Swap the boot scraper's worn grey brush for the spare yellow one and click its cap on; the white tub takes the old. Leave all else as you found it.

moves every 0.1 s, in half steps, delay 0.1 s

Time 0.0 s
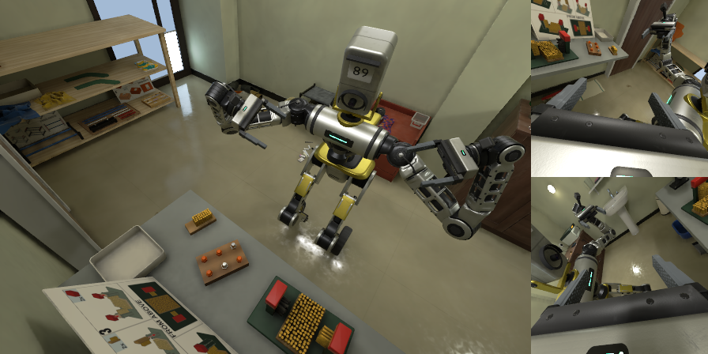C546 R512618410586533461449542425110e467657475 L610621377407536503496484599110e671672363

hold
R500496500 L500496500
R500488500e500488500 L500488500e500488500
R500476500e500474500 L500476500e498476500
R500464500e500464502 L500464500e498464500
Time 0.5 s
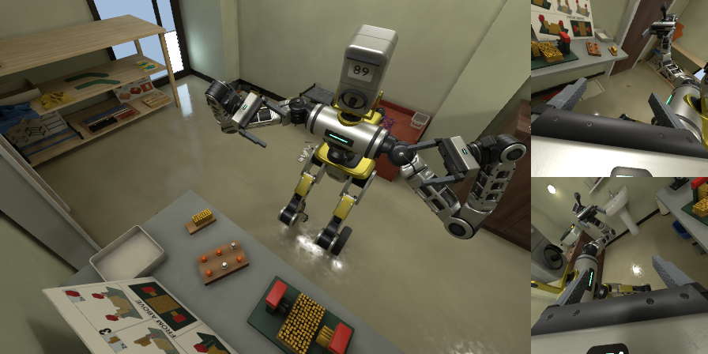C546 R512615410586533461450542425110e467654475 L610618377407536503496484599110e671669363

R500454500e500456500 L500454500e502454500
R500446500e499450496 L500446500e508444500
R500450500e499454496 L500450500e506450501
R500458500e500458498 L500458500e500458500
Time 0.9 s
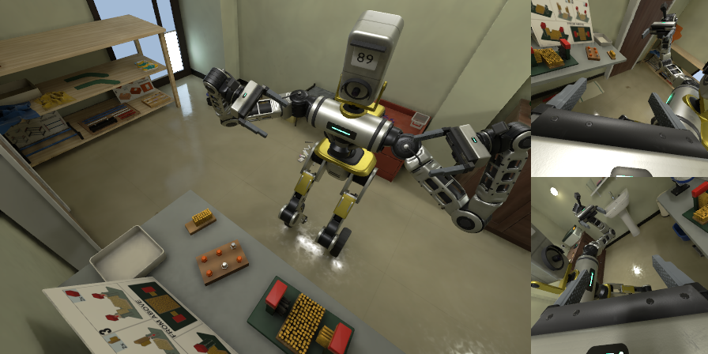C546 R512605410586533461450542425110e467644474 L610607377407536503496484599110e672658363

R500460500e500460500 L500460500e498462500
R500460500e500458500 L500458500e498460500
R500454500e500456500 L500456500e500456500
R500458500e500458500 L500460500e500460500
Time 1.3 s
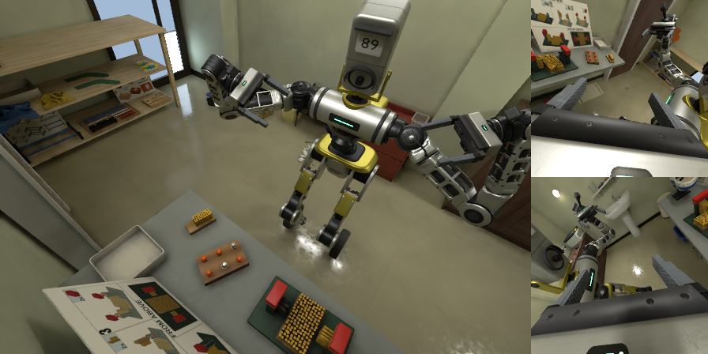C546 R512597410586534461450542425110e467638474 L610599377407536503497484599110e672651363

R500460500e500460500 L500460500e500460500
R500462500e500460502 L500460500e498460500
R500456500e500456500 L500456500e500456500
R500456500e500456500 L500456500e500456500
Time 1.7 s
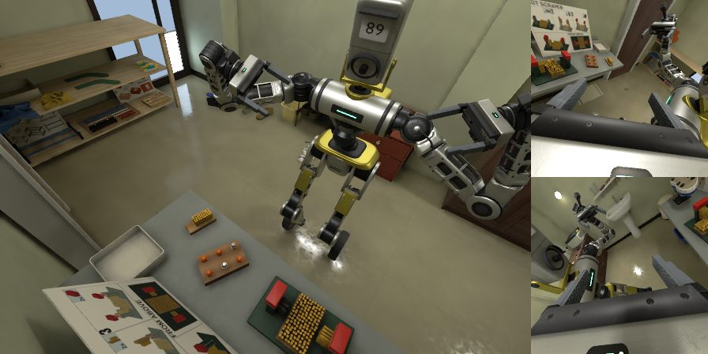C546 R512587410586533461449542425110e467626474 L610589377407536503496484599110e672640363

R500456500e500456500 L500456500e500456500
R500458500e500458502 L500458500e498458498
R500464500e501462504 L500464500e494466499
R500476500e501470506 L500476500e492476500
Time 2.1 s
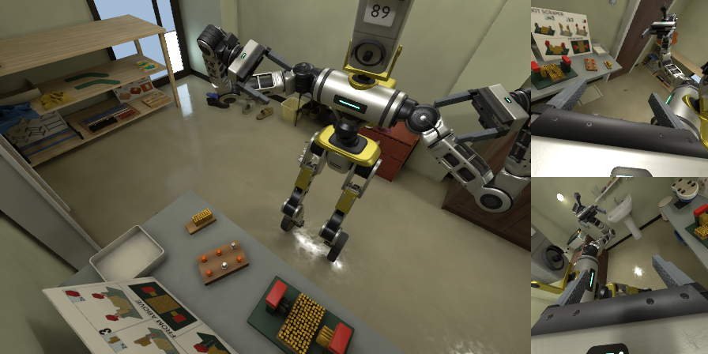C546 R512578410586534461450542425110e467617474 L610580377407536503497484599110e671631363

R500488500 L500488500e494490499
hold
hold
hold
hold
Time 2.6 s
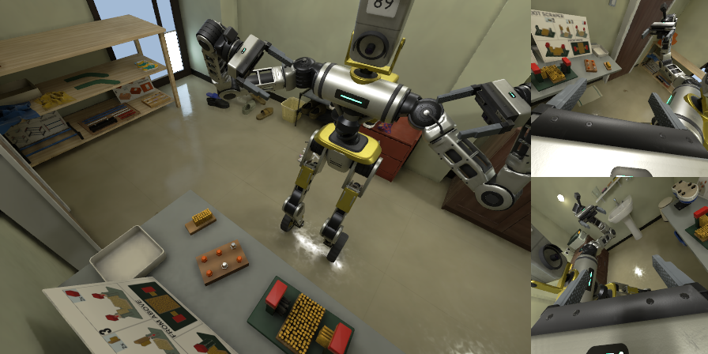C546 R512576410586533461449542425110e467615475 L610579377407536503496484599110e670630363

hold
B500500496
B500500485
B500500471
L498500500 B500500458
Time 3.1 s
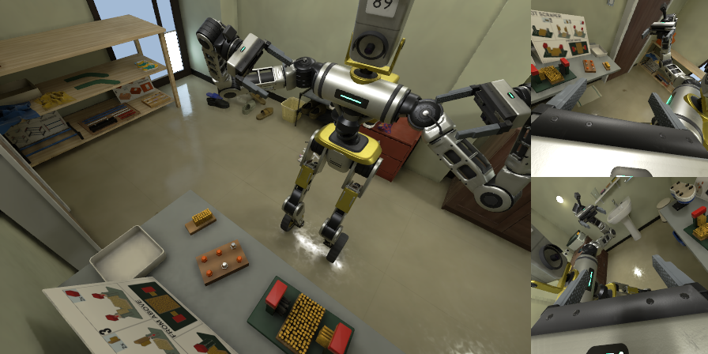C546 R510576413584534458446542427110e468615480 L607579377407536507501484599110e666629360

R498500502 B500500447
L498500500 B500500438
B500500431
B500500427
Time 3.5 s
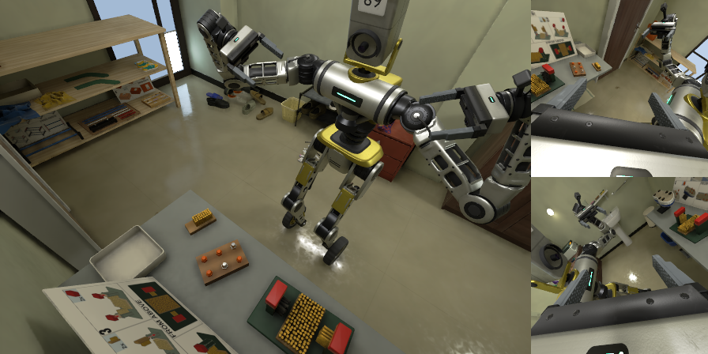C546 R502576429575533443434542438110e473615503 L591579375410536523519484597110e646629348

B500500425
B500500426
B500500429
B500500435
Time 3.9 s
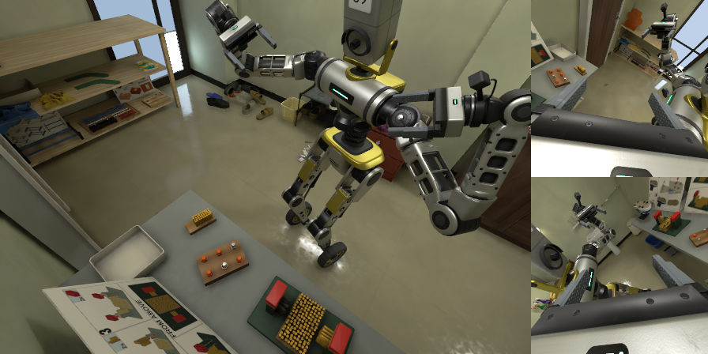C546 R497576450561533428422542454110e485615528 L571579378417536543540484590110e620629339

B500500443
B500500454
B500500466
B500500479
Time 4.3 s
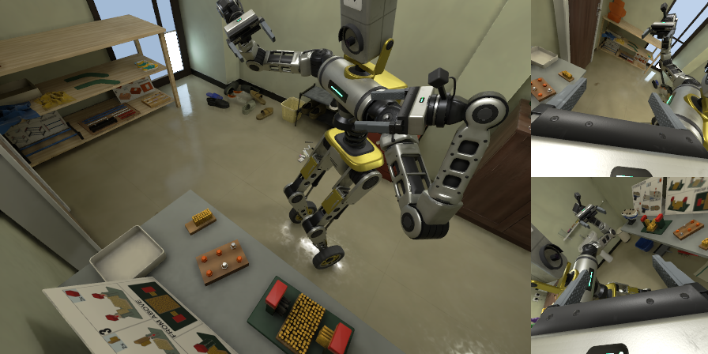C546 R496576464550533420416542466110e495615543 L559579382424536554552484584110e601629336

R500500498 B501500492
L502500500 B508500499
B519500501
B533500500
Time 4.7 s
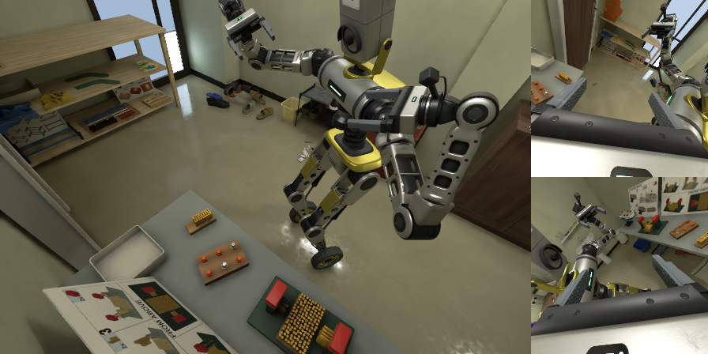C546 R493576464548534419415542467110e493615543 L555578381425535555553484583110e596629335

B544500500
B553500500
L498500498 B559500500
B563500500
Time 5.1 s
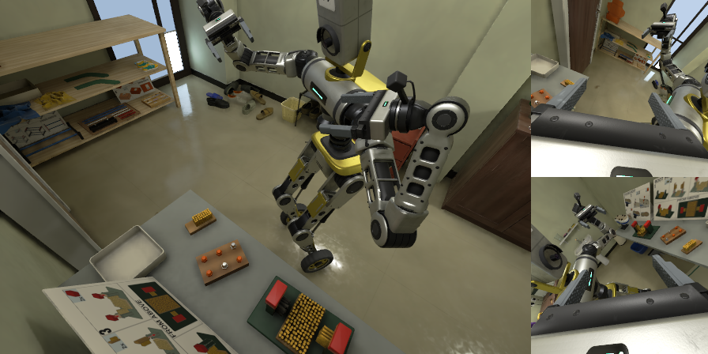C546 R472576457548534419416542467110e472615536 L534579374425536555553484583110e576629328

B564500500
B561500500
B555500500
B547500500
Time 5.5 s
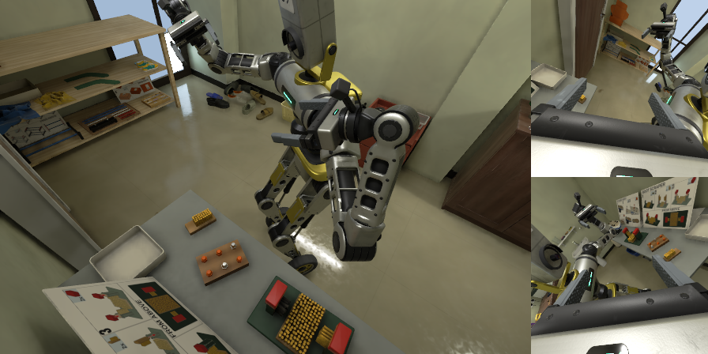C546 R446576448549533419416542467110e447615527 L509579366425536555553484583110e551629320

B537500500
B525500500
B512500500
B502500505
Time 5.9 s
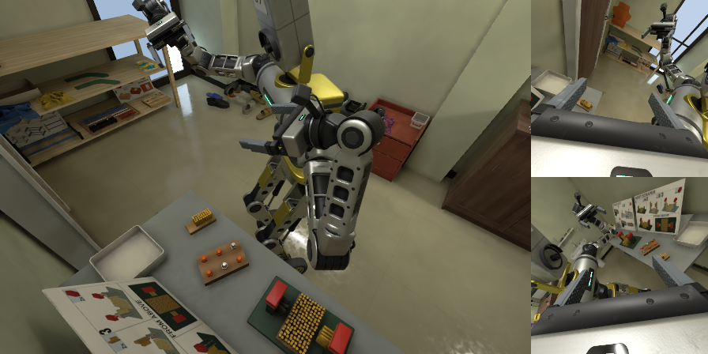C546 R435576444549533419416543467110e436615524 L497579362425536555553483583110e539629316

B499500518
R502500498 B499500535
B500500549
L502500498 B500500560
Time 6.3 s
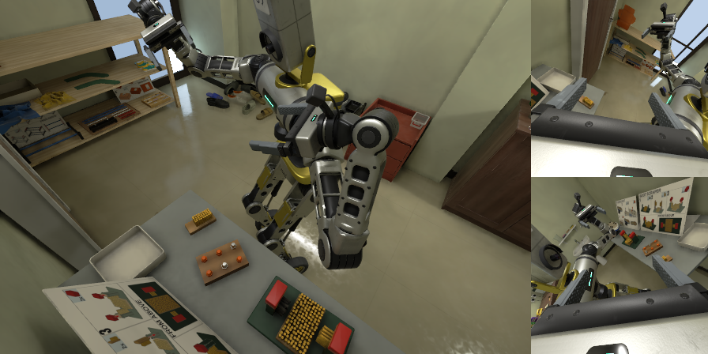C546 R436576435556533424419542459110e429615514 L506579359420536548545484588110e551629317

R502498500 B501500567
L502500500 B501500569
R500500498 B501500567
B500500560
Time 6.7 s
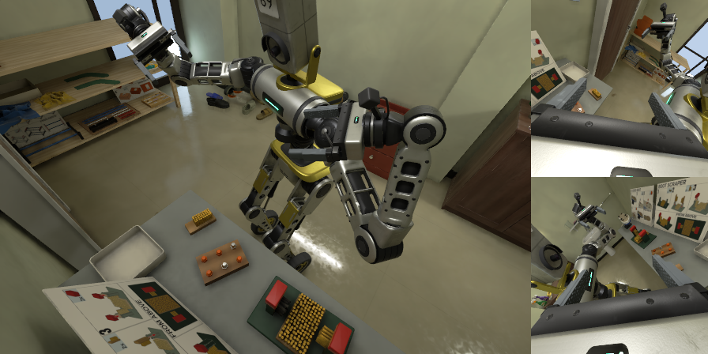C546 R439576416570533437429542444110e416615492 L523579355412536531527484595110e576629324

B500500550
B500500537
R498500502 L498500500 B500500521
hold
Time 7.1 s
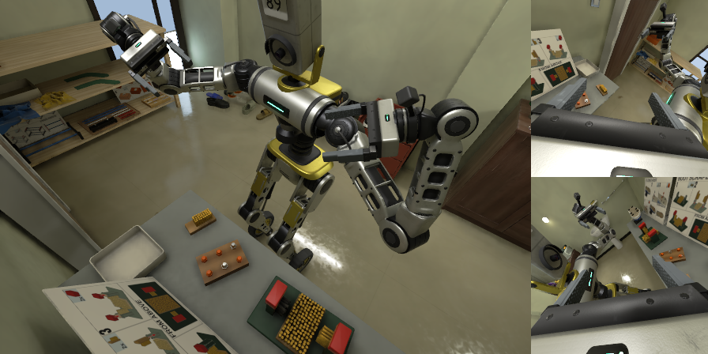C546 R443576405577534446436542436110e411615478 L534579355409536520515484597110e590629330

L496500501
R498500502 L498500500
hold
hold
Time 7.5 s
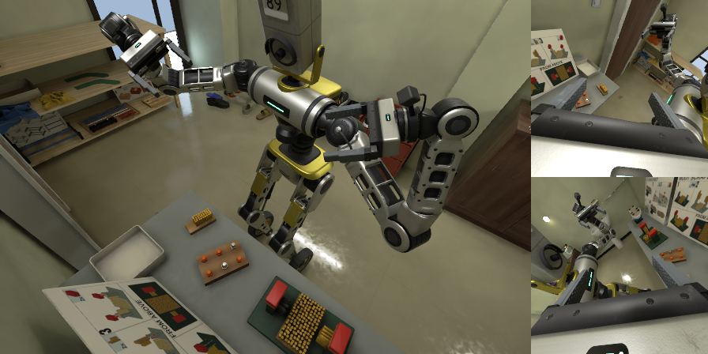C546 R443576406577533445436542436110e412615478 L533579355409536520516484597110e590629330

hold
R501510496502504502460 L499506494504496497460
R506524491505510503500 L499516484507490492460
R511542483509520506500 L498528472510484488460
R512556477514528507500 L499536464513478483482e517514513
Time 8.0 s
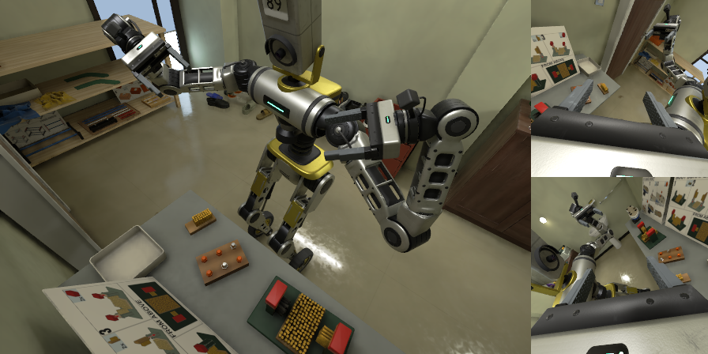C546 R444580404573536442432543440070e412616482 L533581353409538517510480597065e590631330

R513566475516530509500 L500542459516476480500e526512519
R515568474516530509500 L499544457518474480500e534510524
R513568475516532509500 L499544455518474480500e538506525
R513570475518534508500 L497546456516472480500e540500526
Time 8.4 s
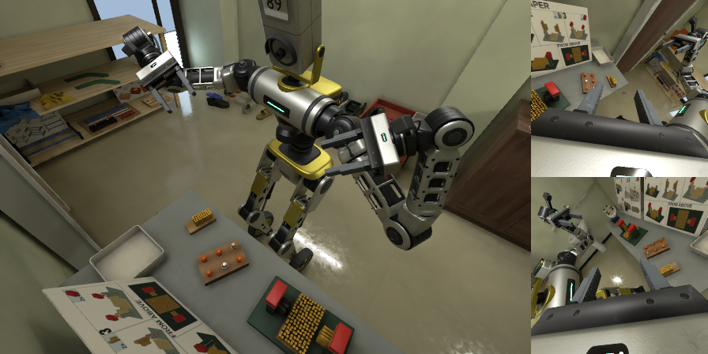C546 R447594399556548433418544463070e413617489 L533590344413549507489468594056e597633335

R513570475519532510500 L493546458512472479500e530498518
R514568477517532511500 L490550461510472478500e517496511
R514568477516532509500 L486552464507472476500e514492507
R514568477516532509500 L483554467503470475500
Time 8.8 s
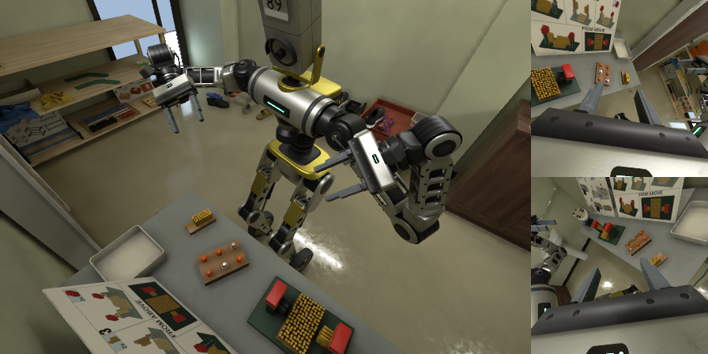C546 R450609393535560428409540490070e413616489 L531601335422563495464463586056e602633338

R514568477516532509500 L481554467501470475500
R514568479519532510500 L481556467501472475500
R514568479519532510500 L481562465499474476500
R514568479516534509500 L477570460497474476500
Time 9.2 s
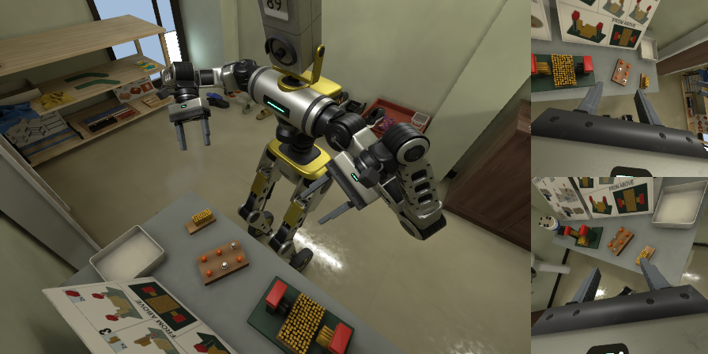C546 R453622389516570430407534513070e412616483 L528611329436575482443469576056e604629339

R512566479516534509500 L474582454495476475500
R512566481517532511500 L473590450493478475500
R514568481517532511500 L471592451493478475500
R514568481516532509500 L472590453493480475500
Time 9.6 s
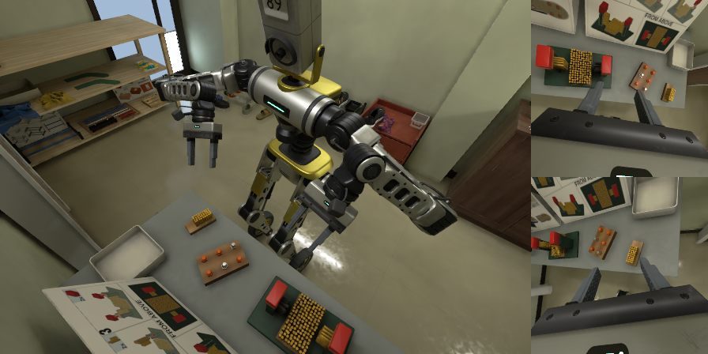C546 R456639384492579440412523542070e413620463 L522631318458585469424486564056e607617337

R514566481516532509500 L477582456494484479500
R515566483516532509500 L482568463495488487500e472380483
R517566484517532511500e528498421 L487546476497494495500e473428487
R515564485516532509500e527478425 L489528488e482472492
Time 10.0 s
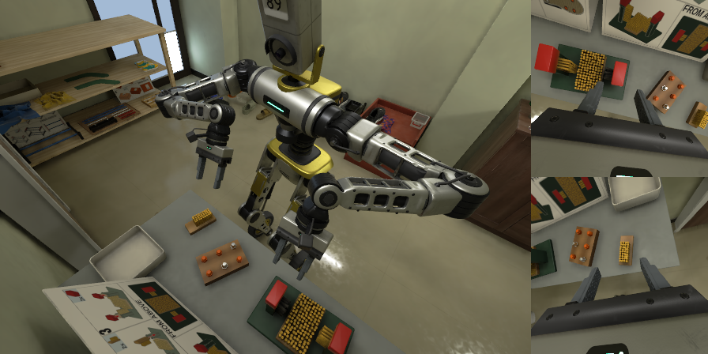C546 R460653380473585454424511564070e419623446 L517647309475589461417500555056e603593333

R509558484514526507500e526478439
R503552485511518504500e520486459 L500502498500500500500
R498536488507510503500e510488478
R494522493e501490494
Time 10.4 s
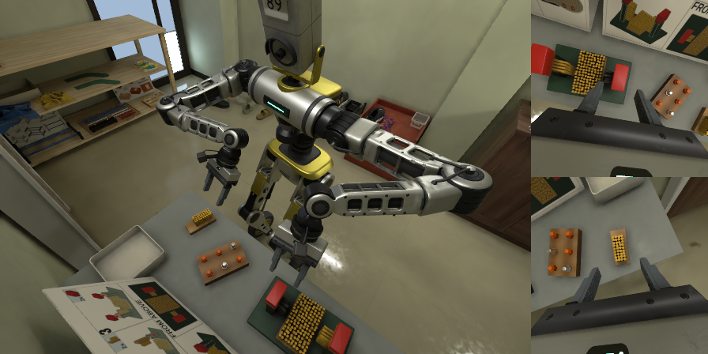C546 R461665377462587468436500577070e424619436 L516650308475589461417500555056e602592333

R495510497e498494500
hold
hold
hold
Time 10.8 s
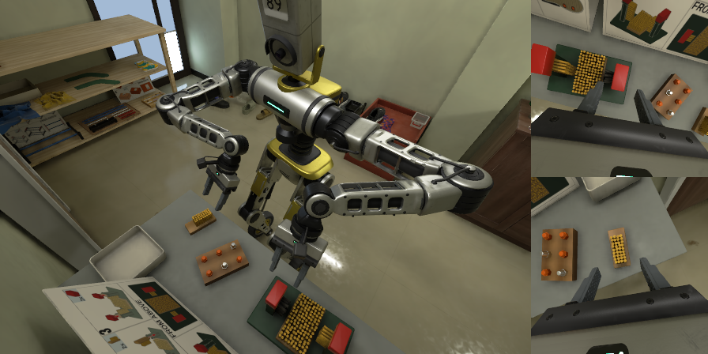C546 R460667376461587469437500577070e424618436 L516650308475589461417500555056e602592333

R495510497500502500500 L495510495
R491524494 L491524488
R483540487500502500500 L486542480
R478552482498502500500 L483554477500500502500
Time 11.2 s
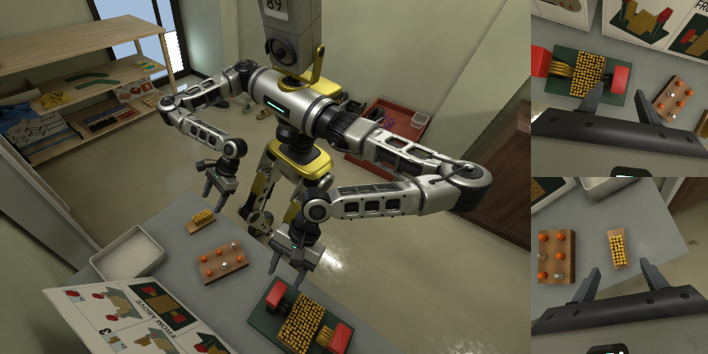C546 R458672374461587469438500578070e424621437 L515655306475589461417500555056e598589331

R473556479498502500500 L485552477
R474554481 L488542480
R478546484 L491526488
R485536487 L495514495
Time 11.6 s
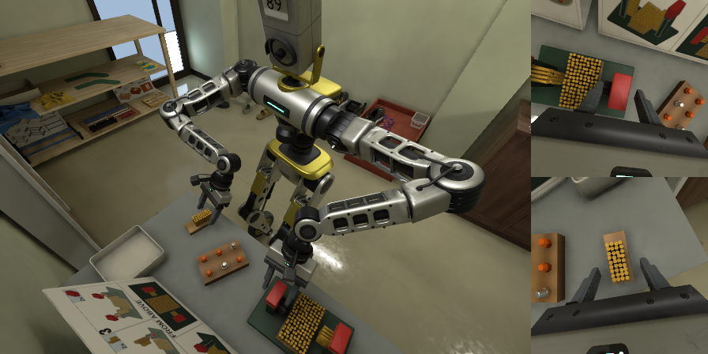C546 R453683371460586469438500579070e424625438 L512664302474588461417500555056e593586329

R492524491 L498506498
R495512497
R498504498
hold
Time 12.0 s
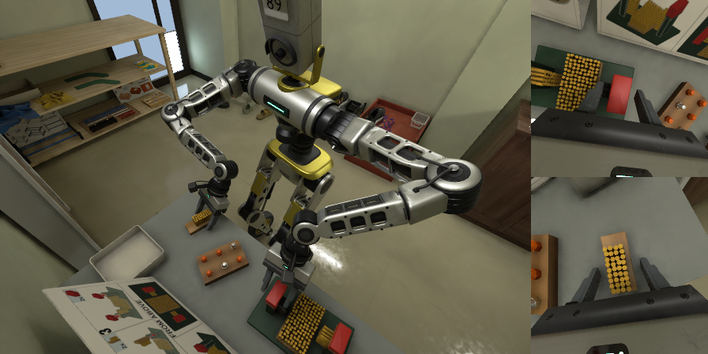C546 R452687369460586469438500579070e425627438 L512665301474588461417500555056e591586328

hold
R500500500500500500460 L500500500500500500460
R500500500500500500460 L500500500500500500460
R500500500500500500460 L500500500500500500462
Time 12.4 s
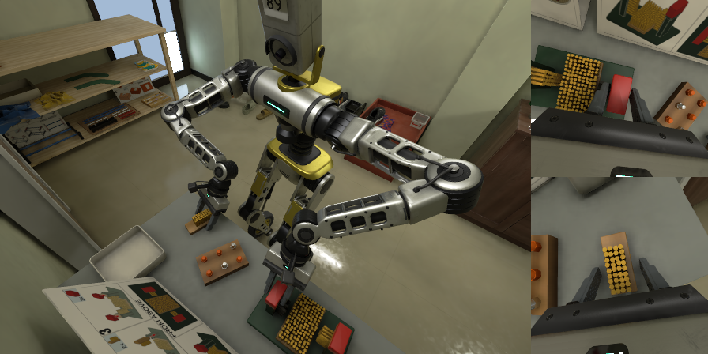C546 R452687369460586469438500579043e425627438 L512665301474588461417500555029e591586328

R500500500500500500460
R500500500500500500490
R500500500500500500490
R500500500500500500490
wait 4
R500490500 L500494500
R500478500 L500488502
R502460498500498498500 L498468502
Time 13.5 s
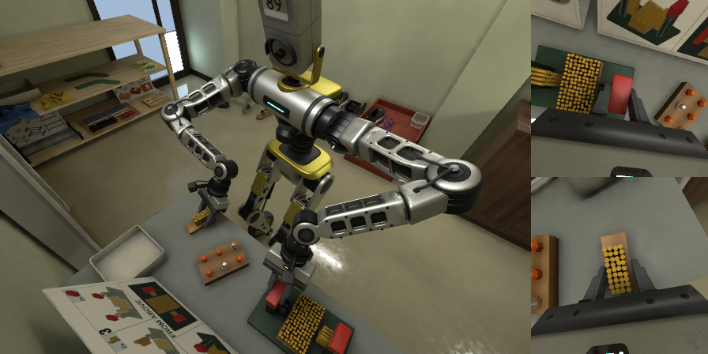C546 R452685369461586469438500579043e425626438 L512664301474588461417500555029e592586329

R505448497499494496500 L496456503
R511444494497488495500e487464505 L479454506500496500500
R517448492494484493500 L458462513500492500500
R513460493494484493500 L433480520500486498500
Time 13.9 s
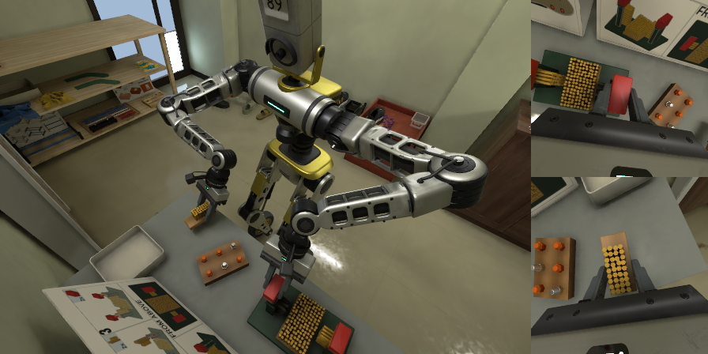C546 R454674368466587464432504573043e422620439 L507655303475588460415500553030e588580329

R509476494497488495500 L418500527500482500500
R505488495 L427530532500480500500
L452558533500476502500
L476580534500474502500
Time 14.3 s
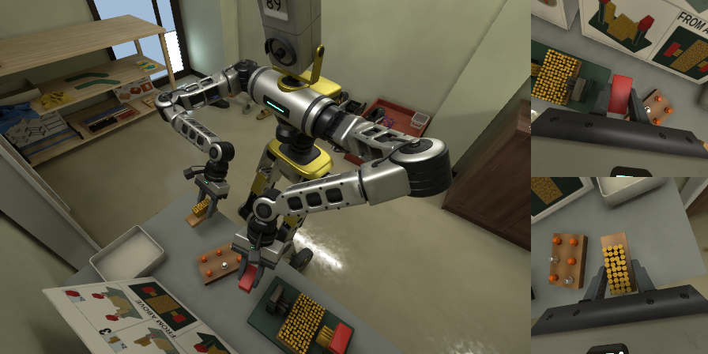C546 R455670367471587461429507570043e421618440 L492660309482588457408500539029e563573326

L492592532500474502500
L497594525500480500500
L499586516500486500500
L500568508e458532496
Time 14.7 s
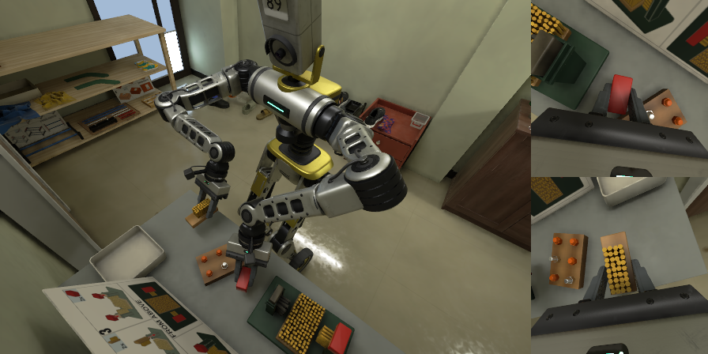C546 R455670367471587461429507570043e421618440 L491680314489588455403500524029e548582323

L501548504e460510506
L502526500e471496508
L502512500502500500521e487496505
Le498498500
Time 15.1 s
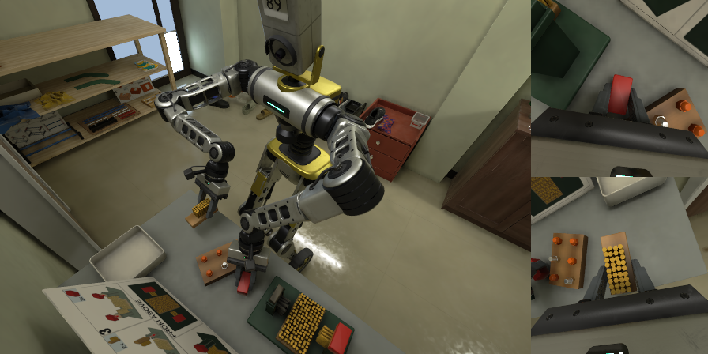C546 R455670367471587461429507570043e421618440 L491687315489589455403500523031e542583324

L502500500500500500500
hold
hold
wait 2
L498488500e510500498
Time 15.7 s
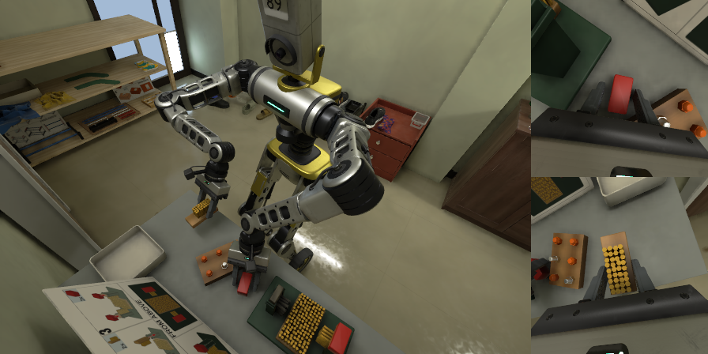C546 R455670367471587461429507570043e421618440 L492687315489589455403500523050e542583324

L498472500e525496495
L505448497500502500500
L513428495500506498500
L527412490498512498500
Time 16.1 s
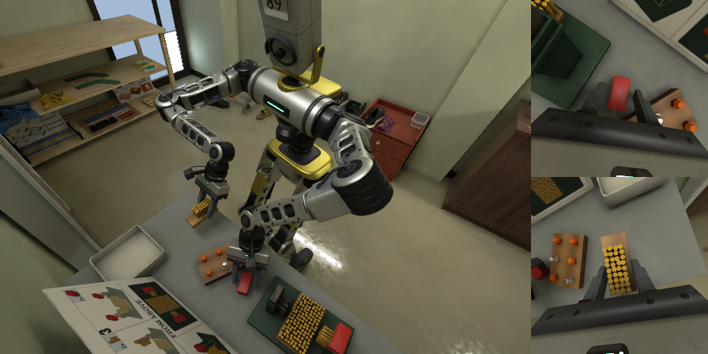C546 R455670367471587461429507570043e421618440 L492679314488589455403500525050e549578324

L538406486498516498500
L547406482499518496500
L551412479499520496500
L559432478500524498500
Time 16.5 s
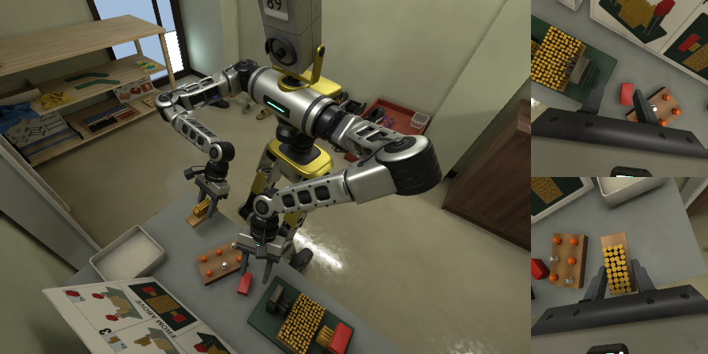C546 R455670367471587461429507570043e421618440 L501659311484588456407502536050e572569329

L565458476502526500500
L556490476502524502500
L540516477502520502500
L519524484500512502500
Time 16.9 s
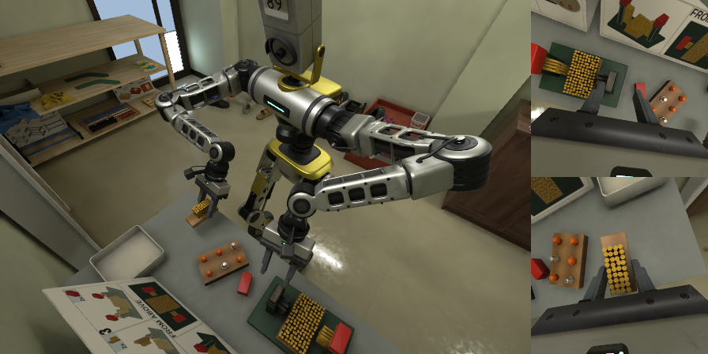C546 R455670367471587461429507570043e421618440 L513652307476589461415500553050e595579333

L504520489
hold
L500504498
hold
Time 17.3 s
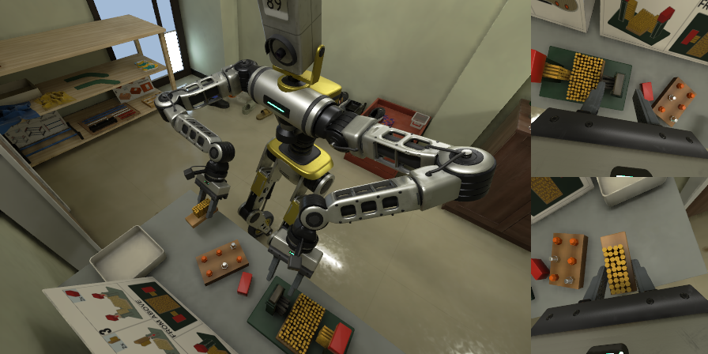C546 R455670367471587461429507570043e421618440 L514655305474588461417500556050e596581332

L500500500
hold
hold
L498506498
L497512495
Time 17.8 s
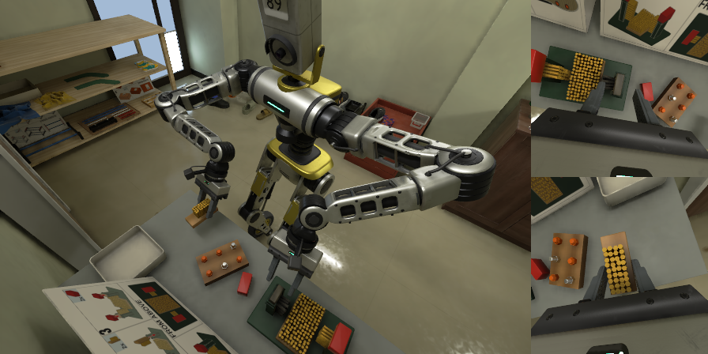C546 R455670367471587461429507570043e421618440 L514656305474588461417500556050e595581332

L494520491
L493526487
L491526488
L494522491
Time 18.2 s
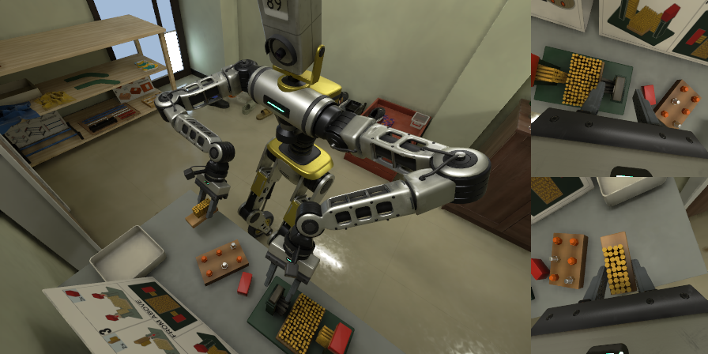C546 R455670367471587461429507570043e421618440 L512661302474588461417500556050e591581330

L497514495
L497508496
hold
hold
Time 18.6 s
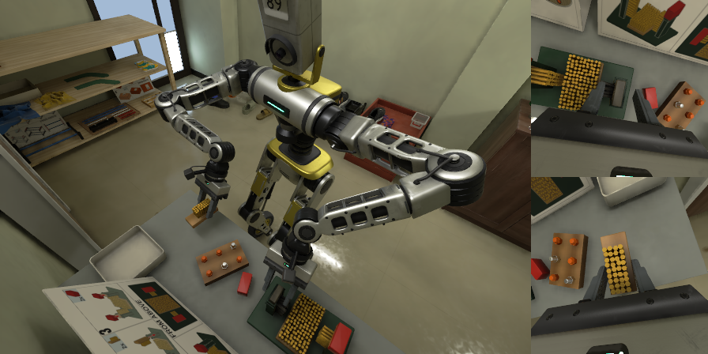C546 R455670367471587461429507570043e421618440 L512663301474588461417500555050e590581329

hold
L500500500502500498460
L500500500502500498460
L500500500500500500460
L502500500500500500480
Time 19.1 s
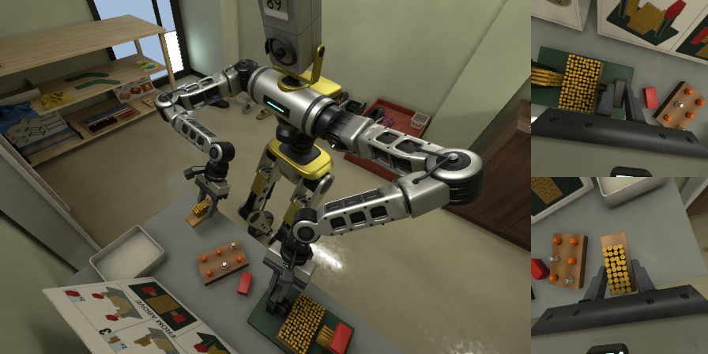C546 R455670367471587461429507570043e421618440 L512663301474589462417500556015e589580329

hold
L500500500
hold
hold
L500486500
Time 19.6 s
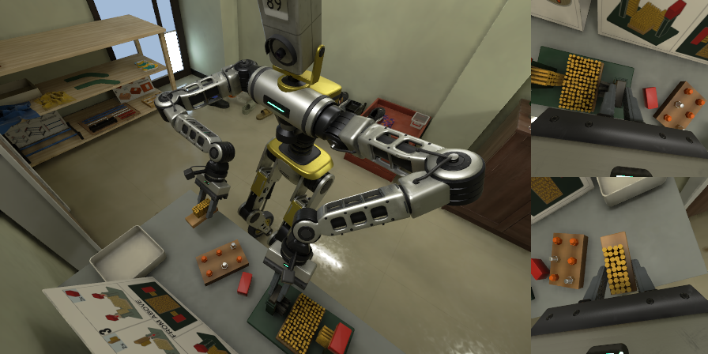C546 R455670367471587461429507570043e421618440 L512663301474589462417500556015e589580329

L500470500
L500444500
L500424500
L500414500
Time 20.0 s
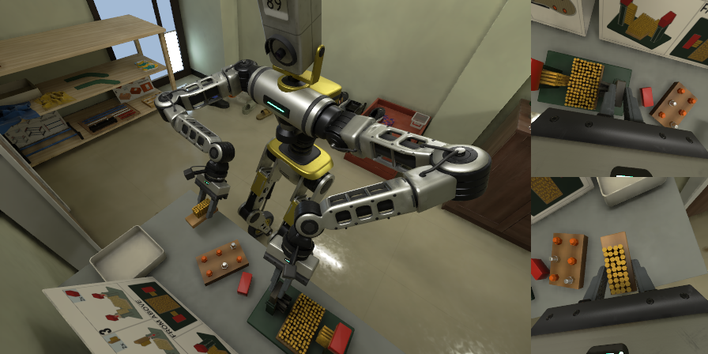C546 R455670367471587461429507570043e421618440 L512652301474589462417500556015e593578332

L500414500
L496420501499500504500
L493430504500500510500
L486454509504500520500
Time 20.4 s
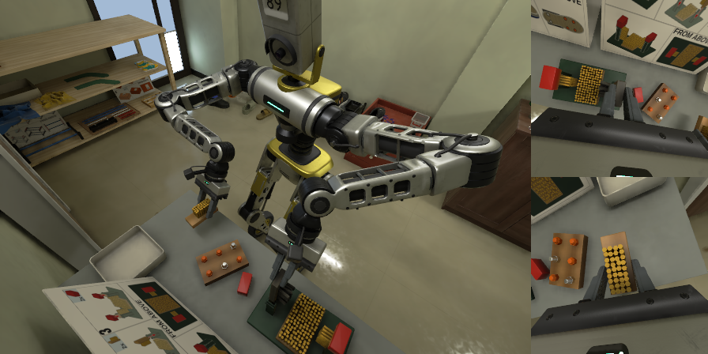C546 R455670367471587461429507570043e421618440 L511635302471588462417497556015e597575336

L478478513506502527500
L475494515505502534500
L473498516506502538500
L473498516506502538500
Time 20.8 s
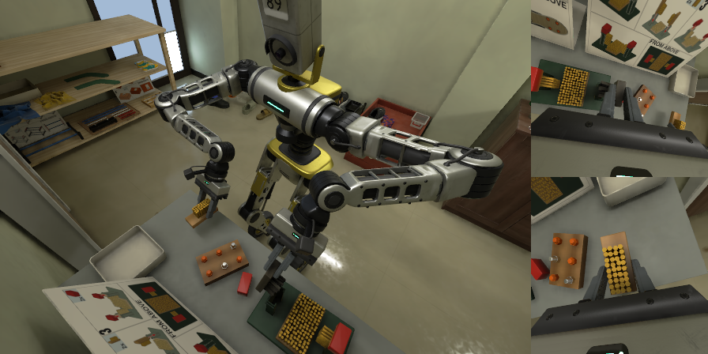C546 R455670367471587461429507570043e421618440 L507632305454581465420479556015e602584336

L471498518506504538500
L469498519508504537500e496674503
L471498518508502539500e490640519
L475498517506502538500e492606528
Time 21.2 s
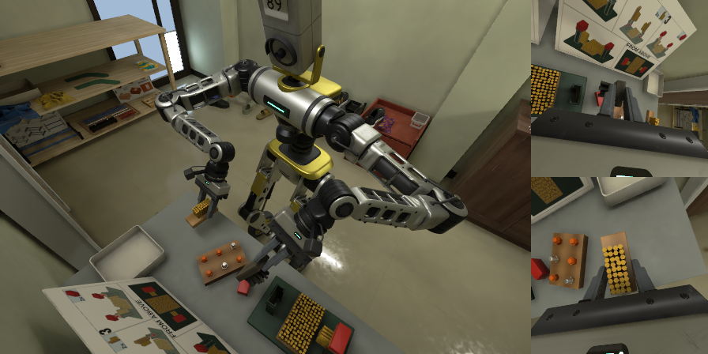C546 R455670367471587461429507570043e421618440 L500631309429564471433451556015e605622336

L475496517506502538500
L467498517507502533500
L455502518508500529500
L433510520510498518500
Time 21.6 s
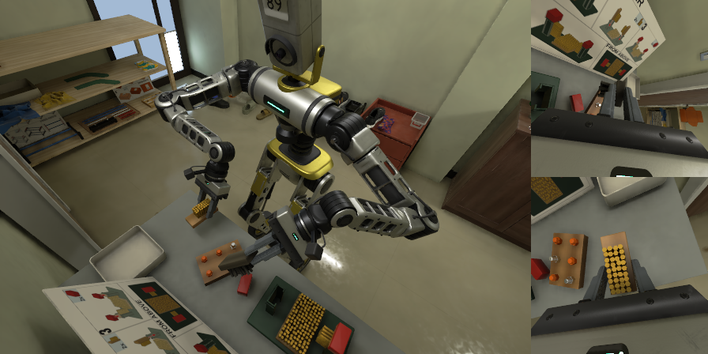C546 R455670367471587461429507570043e421618440 L492631312415546474448434554015e602637341

L414520520512496510500e428528470
L402524520513496501500e398548470
L394528522512496500500e379556478
L392528522512496498500
